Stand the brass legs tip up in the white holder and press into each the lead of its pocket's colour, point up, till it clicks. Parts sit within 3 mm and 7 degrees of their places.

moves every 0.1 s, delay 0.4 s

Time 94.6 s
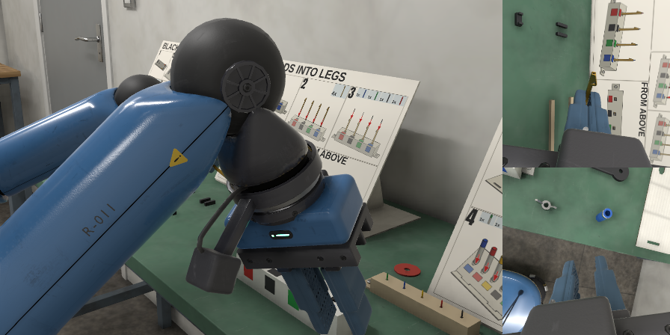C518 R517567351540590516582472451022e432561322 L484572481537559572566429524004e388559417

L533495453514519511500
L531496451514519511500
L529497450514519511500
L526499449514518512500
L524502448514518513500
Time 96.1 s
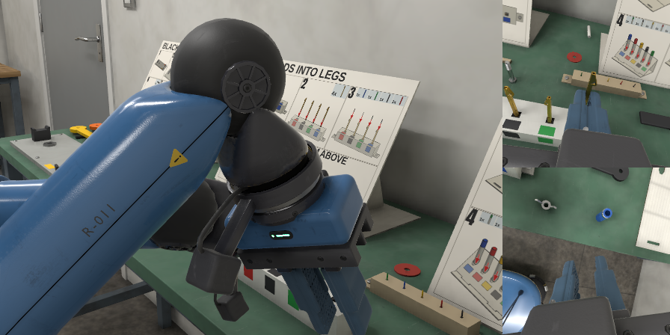C518 R517567351540590516582472451022e432561322 L523576406573542554560499420004e405554401

L500500500
L501502500
L501504500499500500500
L501505500
L500506500
L500508500
L500510500
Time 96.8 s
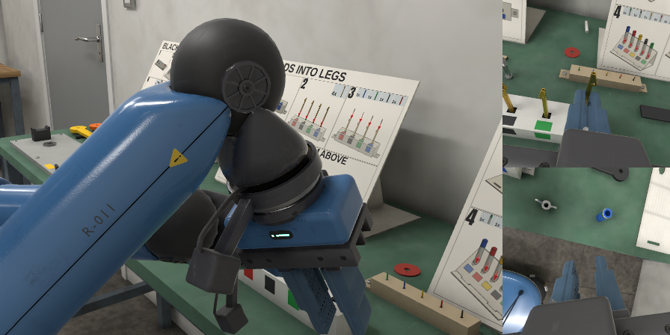C518 R517567351540590516582472451022e432561322 L524578405573542554559500419004e405553400

L500510500
L499510500
L499511500
L500509500
L500507500
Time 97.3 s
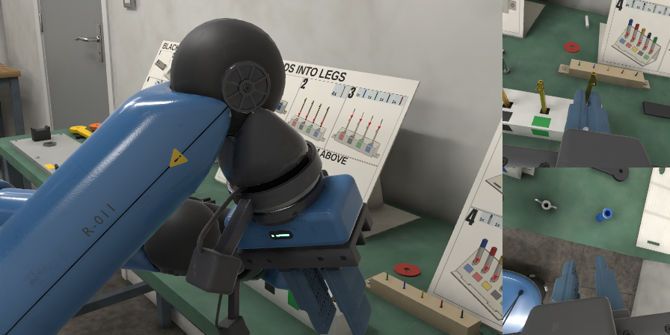C518 R517567351540590516582472451022e432561322 L524583405573542553559499419004e406553400

L500505500
hold
hold
L500501500500500501518
hold
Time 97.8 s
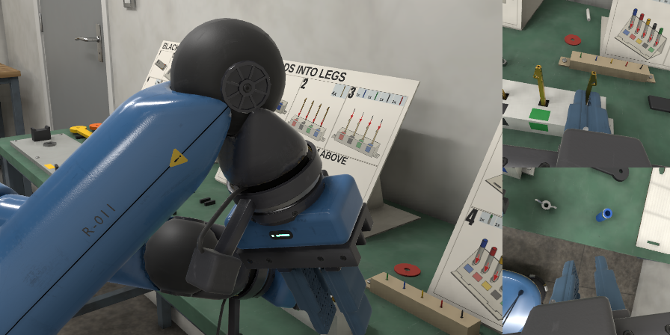C518 R517567351540590516582472451022e432561322 L524588405573542553559499419004e406553400

hold
L499501500
hold
hold
R501500502500500500491 L498498499
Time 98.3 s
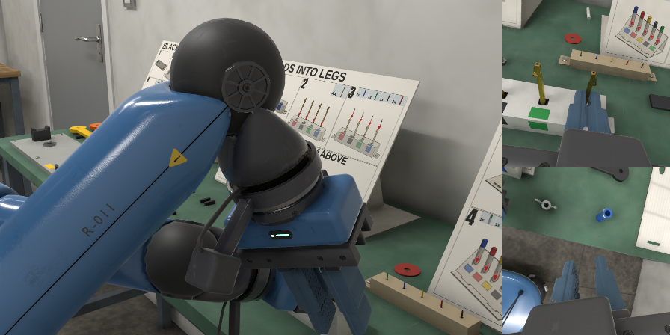C518 R517567351540590516582472451022e432561322 L524588405573542554559500419004e406553400

R508503511501502501500 L491491496499499500500
R516507522503504503500 L481485495497497500500
R525510534504506504500 L473481508491490500500
R532513543505508505500 L467481524486484501500
R536514548506510505500 L463484532482482502500
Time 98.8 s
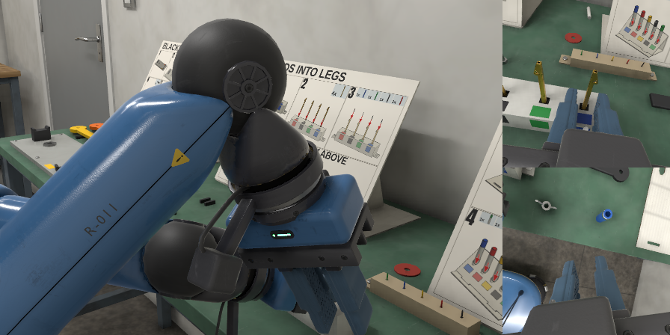C518 R518567352540590516582472450022e432561322 L523588405573543554559500420022e406553400

R537514550505510505500 L460489535480483501500
R536514550505510505500 L457492537481484500500
R535513550505511505500 L454494537482485499500
R535513549505511504500 L453495538483485497500
R535514548504511503500 L453496539484485497500
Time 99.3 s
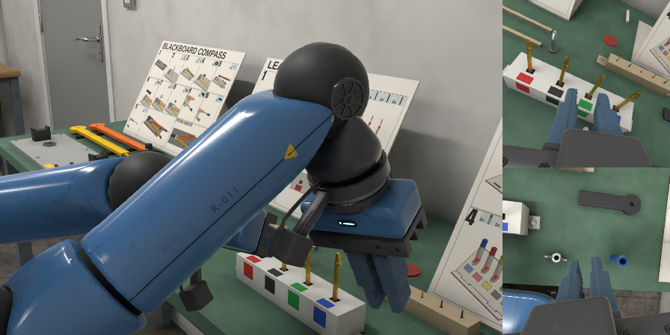C518 R534574373535592518576484437013e448558330 L506579414559557557576484437022e397557403

R532513544504510503500 L454495539485485498500
R527512538505509502500 L454494539485484498500
R519513527504506500500 L454494538484483499500
R511513515503504499500 L454493536484482499500
R505508507 L454491535485482498500
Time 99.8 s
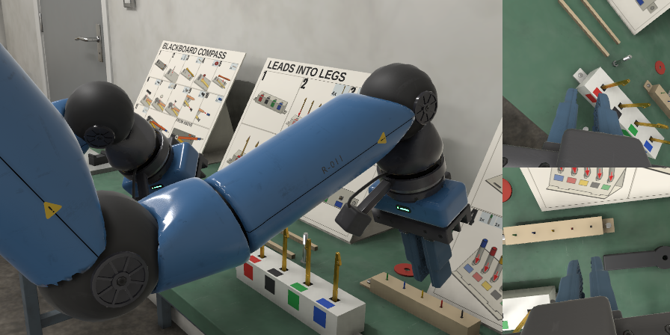C518 R554582400530593519562495422013e469548345 L482576435547574549588465468022e381560411

L452490535485483498500
L452491535486483497500
L453492534488483496500
L457493532490484496500
L462494529493485496500
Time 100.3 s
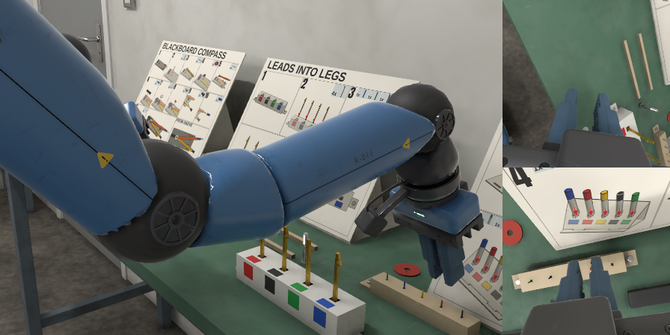C518 R562588410531593521556500417013e477540353 L457572455536586538591459508022e370561412

L470495522495488497500
L478496516496491498500
L488498509498495499500
hold
hold
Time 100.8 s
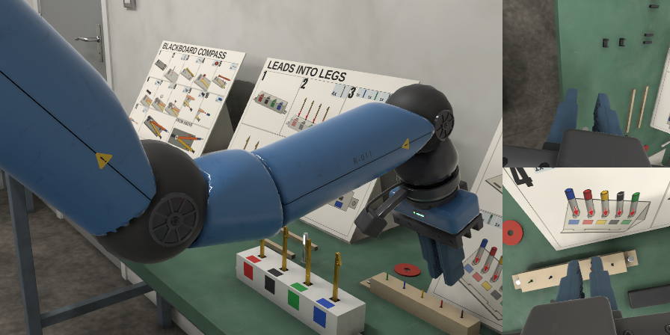C518 R562588410531593521556500417013e477540353 L435568472533590530581457541022e368561409

L500499500
R500501499
R500507499
R501514499
R501516499500500501500
R501514499
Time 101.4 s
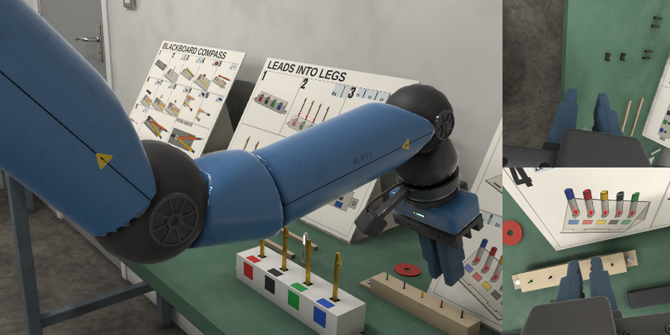C518 R562588410531593521556500417013e477540353 L430567475533590529577457546022e368561409

R501511499
R500508499
R499504500
hold
hold
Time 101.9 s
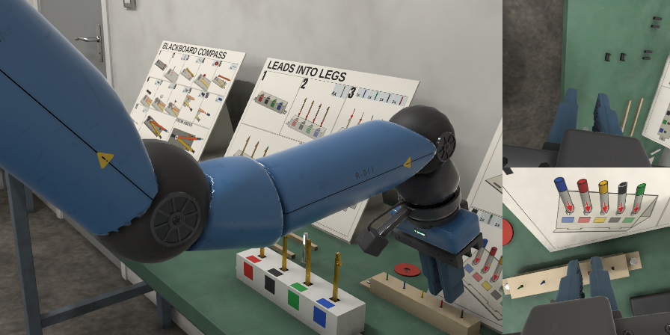C518 R562594410531593521556500417013e477540353 L430567475533590529577457546022e368561409

R500499500500500500487
hold
hold
hold
hold
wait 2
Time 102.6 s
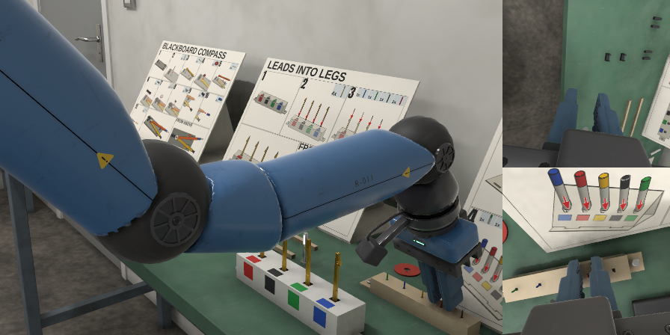C518 R562597409531593521556500417013e477540353 L430567475533590529577457546022e368561409

hold
R500498500
R500495500
R500490500
R498485501
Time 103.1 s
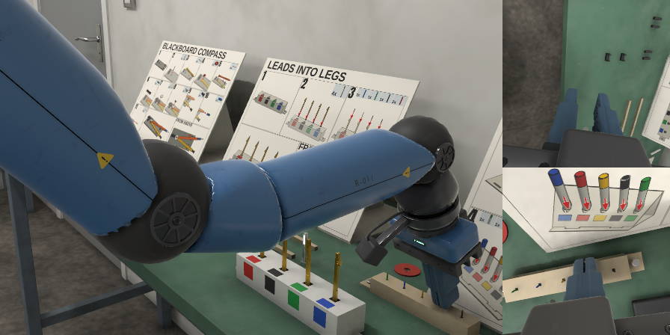C518 R562597409531593521556500417000e477540353 L430567475533590529577457546022e368561409

R492477505499498500500
R484470511498496500500
R472471519499494501500
R462477524499492501500
R456484525499490502500
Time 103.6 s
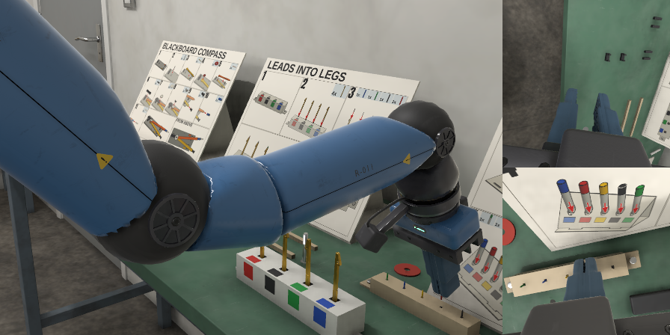C518 R561591410531593521556500417000e477540353 L430567475533590529577457546022e368561409

R453489523499490502500
R452491522500491501500
R451490520501491501500
R452488520501491500500
R453488519501491499500
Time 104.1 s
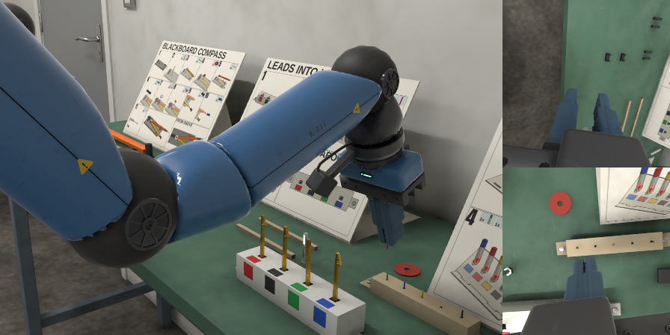C518 R543579421526594523567500426001e471543356 L430567475533590529577457546022e368561409

R454490518501491499500
R457493517501491500500
R467498513501493500500
R477502509501495500500 L500500500
R488503504
